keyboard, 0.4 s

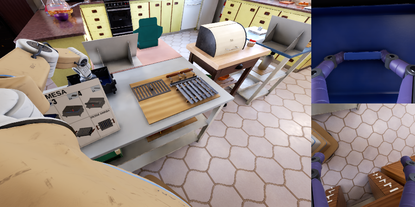R 441 177 -101, 14 90 41, 97 -21 12, 126, tips 0 -74 146, 0 74 147. L -433 553 635, -21 91 37, 88 1 48, 53, tips 0 35 146, 0 -35 146. Base. Head 34 49. Camera 610, 0 75 66, 100 0 0

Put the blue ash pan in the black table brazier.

L> f1 x15
